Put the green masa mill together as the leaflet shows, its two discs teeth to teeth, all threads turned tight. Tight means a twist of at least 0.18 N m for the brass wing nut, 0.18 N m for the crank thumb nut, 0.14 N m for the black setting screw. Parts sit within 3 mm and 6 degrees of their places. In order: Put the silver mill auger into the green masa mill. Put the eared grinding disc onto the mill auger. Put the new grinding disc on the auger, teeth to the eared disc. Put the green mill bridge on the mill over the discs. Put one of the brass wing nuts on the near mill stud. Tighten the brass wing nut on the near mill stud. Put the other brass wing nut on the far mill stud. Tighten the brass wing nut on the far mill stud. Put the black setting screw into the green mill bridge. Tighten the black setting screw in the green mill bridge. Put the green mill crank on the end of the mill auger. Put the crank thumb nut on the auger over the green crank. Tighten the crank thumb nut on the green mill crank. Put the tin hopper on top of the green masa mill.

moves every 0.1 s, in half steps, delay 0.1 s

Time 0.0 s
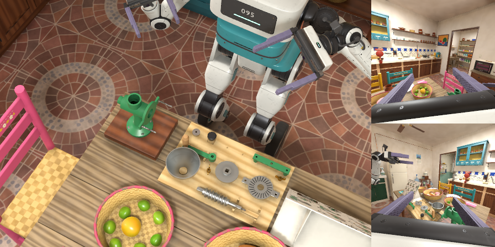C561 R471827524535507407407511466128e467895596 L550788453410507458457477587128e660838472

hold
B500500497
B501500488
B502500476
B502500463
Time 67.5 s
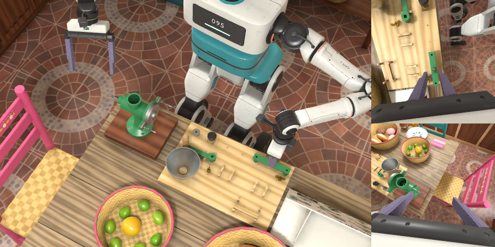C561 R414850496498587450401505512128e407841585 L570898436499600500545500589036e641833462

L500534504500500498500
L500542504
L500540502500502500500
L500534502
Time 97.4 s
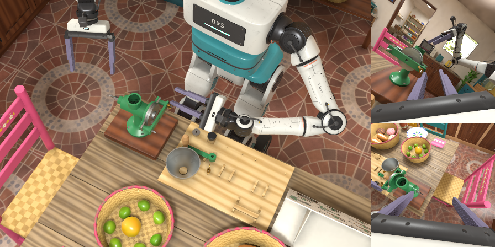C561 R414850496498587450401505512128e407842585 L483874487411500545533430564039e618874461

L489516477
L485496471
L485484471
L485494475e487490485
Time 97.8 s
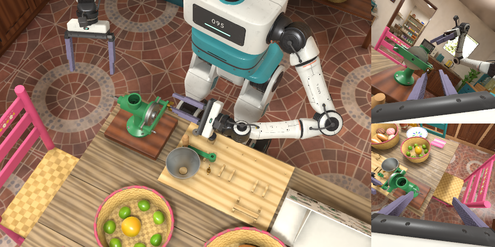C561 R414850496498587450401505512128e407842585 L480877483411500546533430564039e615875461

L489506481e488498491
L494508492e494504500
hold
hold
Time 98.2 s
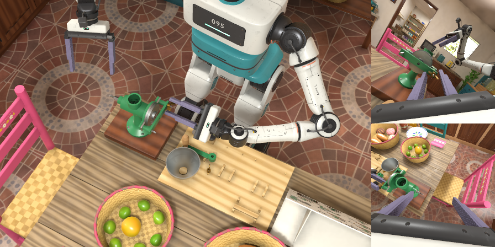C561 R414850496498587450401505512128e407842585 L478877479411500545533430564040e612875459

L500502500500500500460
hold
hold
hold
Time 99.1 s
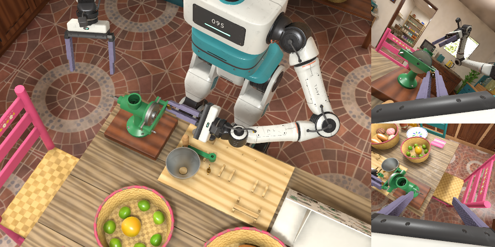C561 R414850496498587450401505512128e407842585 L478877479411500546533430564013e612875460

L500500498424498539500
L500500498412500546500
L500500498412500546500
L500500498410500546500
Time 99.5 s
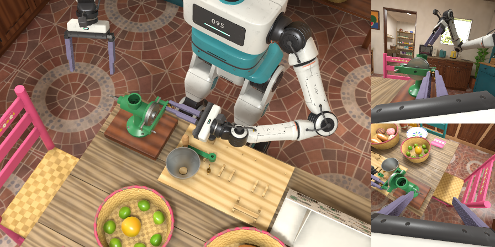C561 R414850496498587450401505512128e407842585 L478877479411500545545483588013e612879463

L500500498410500548500
L500500500410500548500
L500500500416500544500e493520520
L500500500447500528500
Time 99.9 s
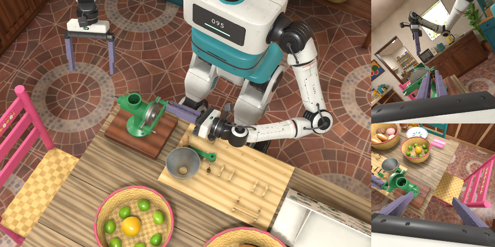C561 R414850496498587450401505512128e407842585 L478877479411500545538555575013e610885469

L500500500479500511500
hold
hold
L500500500473500513500
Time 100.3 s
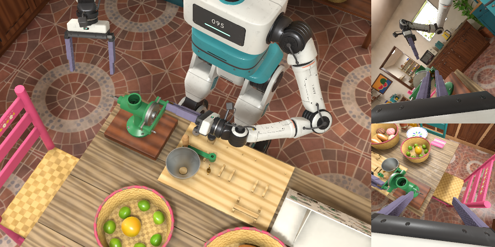C561 R414850496498587450401505512128e407842585 L478877479411500545533568566013e610886470

L500500500453500524500
L500500500463500518500
hold
hold
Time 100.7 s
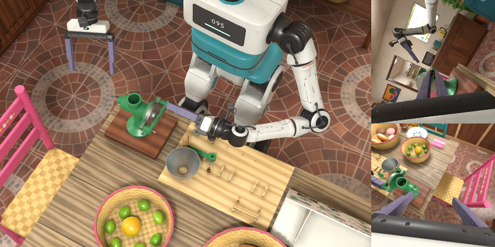C561 R414850496498587450401505512128e407842585 L478876479411500545524583550014e609888472

L500500500496500502516
hold
hold
hold
L500500500
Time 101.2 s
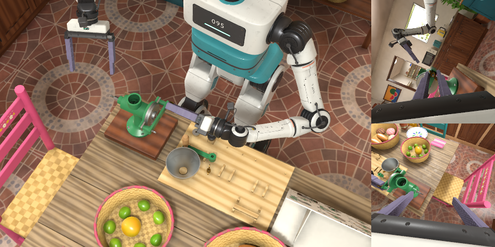C561 R414850496498587450401505512128e407842585 L478877479411500545524584549030e609888472

hold
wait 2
L508500496
L518500491
L531504483496500496500
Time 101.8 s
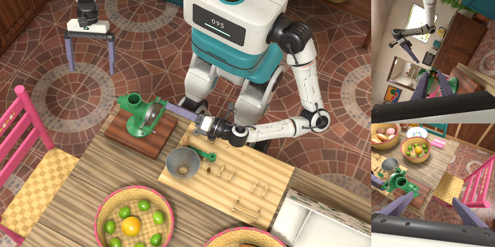C561 R414850496498587450401505512128e407842585 L479877478411500545524584548030e609888472

L541508476492500492492
L543516468487502481500
L542526464479502469500
L540534462472502459500
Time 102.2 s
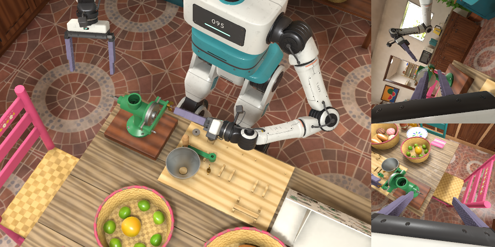C561 R414850496498587450401505512128e407842585 L487879473411509545530585543030e616882469

L542538460466504454500
L542538458466504452500
L540538460466504452500
L542536460466506452500
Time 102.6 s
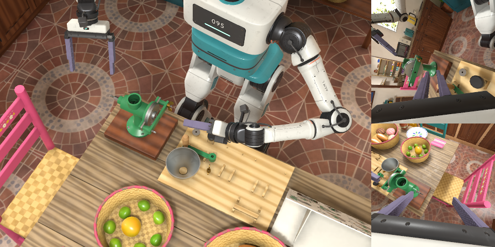C561 R414850496498587450401505512128e407842585 L496886465421547540558578523022e620867458

L542534458468506451500
L542532456468506451500
L542530452468508451500
L539528444468508451500
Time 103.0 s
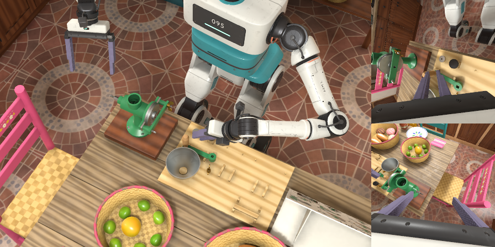C561 R414850496498587450401505512128e407842585 L505894455447580527584555503022e613859449

L531528433470508451500
L523526427472510453500
L519522429476508455500
L514516445482506465500
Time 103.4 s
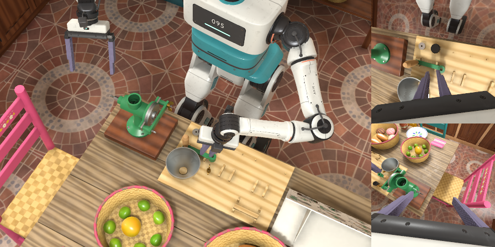C561 R414850496498587450401504512128e407842585 L512900441481598509597520488022e597853442

L510510464487504479500
L505506482492502490500
hold
hold
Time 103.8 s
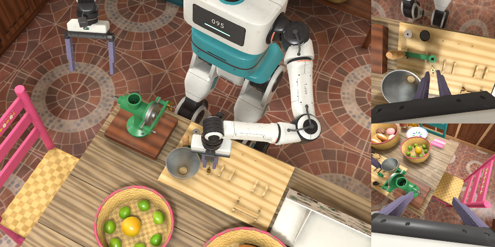C561 R414850496498587450401505512128e407842585 L515902432500600500599500485022e588850440

hold
hold
L500510500502502502500
L500522500502504504500
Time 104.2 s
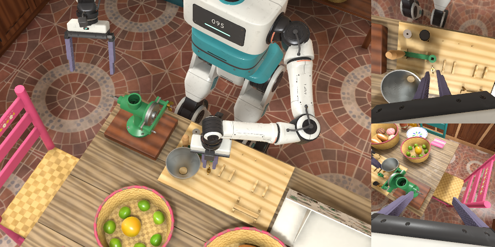C561 R414850496498587450401505512128e407842585 L515903432500600500599500484022e588850440

L500534502502506504500
L498542502502506504500
L498540500500504504500
L500532500500502502500
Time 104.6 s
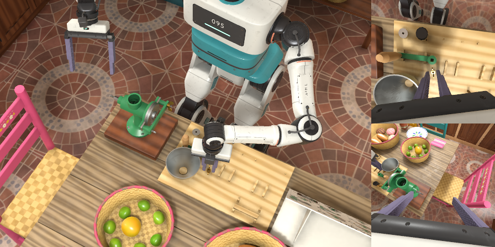C561 R414850496498587450401505512128e407842585 L514910432497600501598503480022e590853441

L500522500
L498514500
L498508500
L500502502
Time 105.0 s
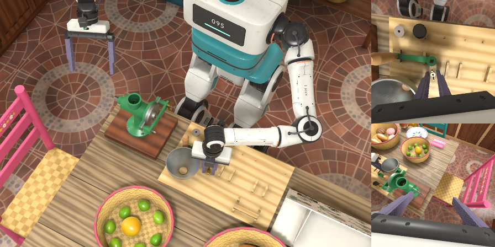C561 R414850496498587450401505512128e407842585 L514915432496600501598504480022e591855442

hold
L500500500500500500478
hold
hold
hold
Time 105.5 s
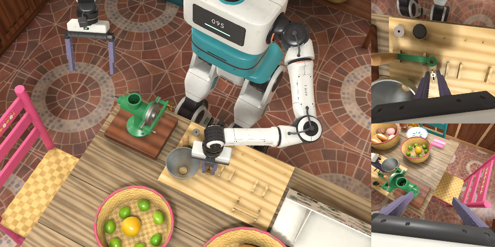C561 R414850496498587450401505512128e407842585 L514915433497600501598504480022e591855442

hold
hold
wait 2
L502490500
L502478500
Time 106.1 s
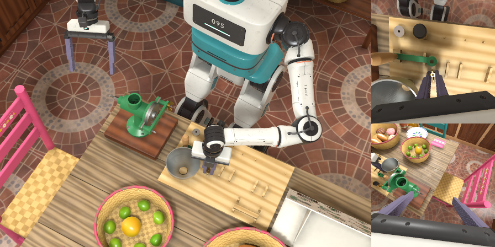C561 R414850496498587450401505512128e407842585 L514915433497600501598504480014e591855442

L506464496502494504500
L512456493506486508500
L523454485513474517500
L531456477519464523500
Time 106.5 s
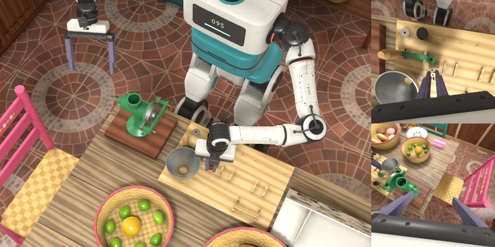C561 R414850496498587450401505512128e407842585 L516907431491600503599509487014e594853442

L537458476523458525500
L537460476525456525500
L533460479529456523500
L521462485533456523500
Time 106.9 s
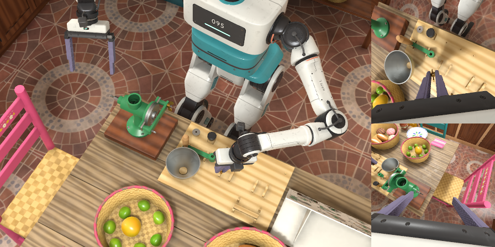C561 R414850496498587450401505512128e407842585 L524897426470594514594527522014e610851445

L492468506535458522500
L463474526537458520500
L440480545539460520500
L425482555541462520500
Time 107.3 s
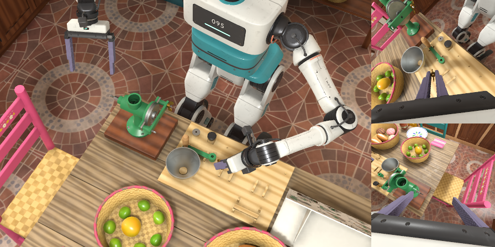C561 R414850496498587450401505512128e407842585 L520891429449582525576529558014e618851448

L419482558543464518500
L419480558547468516500
L421480559549470516500
L423480557549470516500
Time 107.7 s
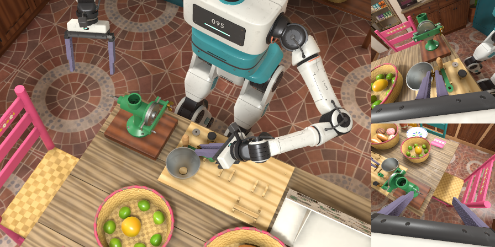C561 R414850496498587450401505512128e407842585 L503886442432564535554513583014e616857450

L430480547551474514500
L436482535554478512500
L445484518554480512500
L452484504554482512500
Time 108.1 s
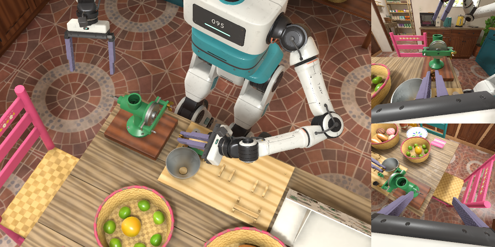C561 R414850496498587450401505512128e407842585 L488882451419541542538482591014e611865452

L458484496556484510500
L460484492556488510500
L464484490554492508500
L466486490552494508500
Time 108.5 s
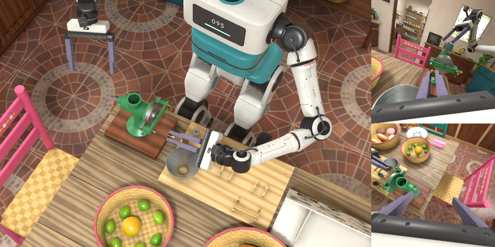C561 R414850496498587450401505512128e407842585 L478879450412516545531448579014e605874455

L474490493538496506500
L484494495524498505500
L492496498512498503500
hold
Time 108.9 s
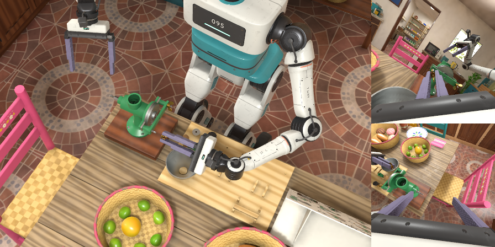C561 R414850496498587450401505512128e407842585 L474877448411500545532431564014e598879458

hold
hold
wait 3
L496500504
L492500508
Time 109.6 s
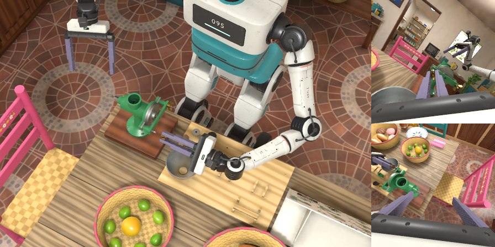C561 R414850496498587450401505512128e407842585 L474877448410500545532430564014e598880458

L486498509
L484498509
L486500507
L492502504
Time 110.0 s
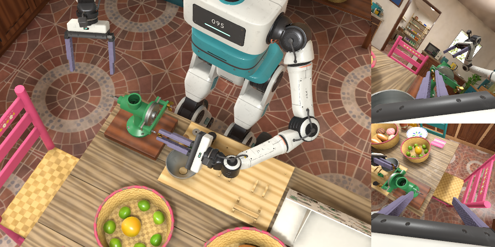C561 R414850496498587450401505512128e407842585 L470877450411500545532430564014e596880458

L496500502
hold
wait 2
L498500500
L496500502500502500500
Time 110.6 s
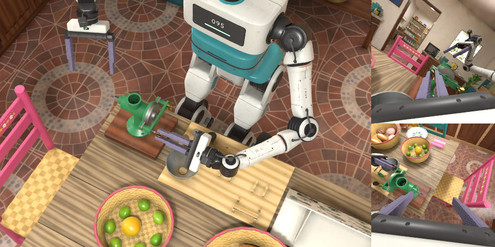C561 R414850496498587450401505512128e407842585 L470877451410500545532430564014e595880458

hold
L498500502
hold
hold
L498498500
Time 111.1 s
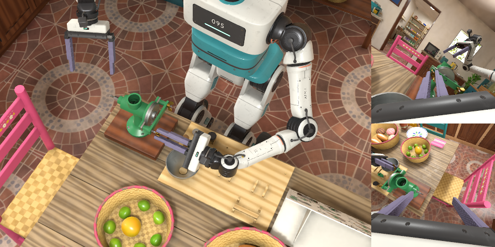C561 R414850496498587450401505512128e407842585 L469877451411500545533430564014e594880458

hold
L498502500
hold
L500502502
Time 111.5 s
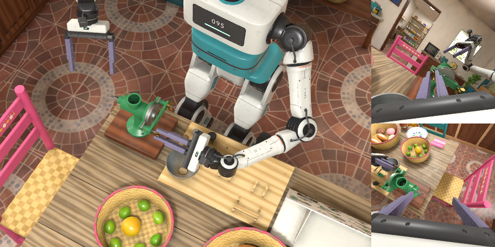C561 R414850496498587450401505512128e407842585 L469877451411500545533430564014e594880458

L500500502
hold
L500498502
L498498500
hold
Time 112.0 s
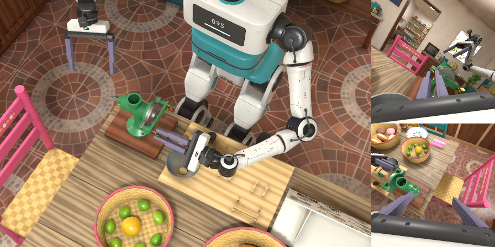C561 R414850496498587450401505512128e407842585 L468877451411500545532430564014e594880458

L498500500
hold
L498502502
L496502502
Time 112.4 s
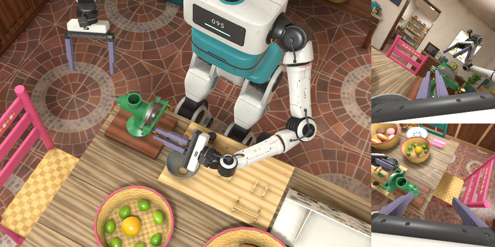C561 R414850496498587450401505512128e407842585 L468876451411500545533430564014e593880458

L496500502
hold
hold
hold
L496500504
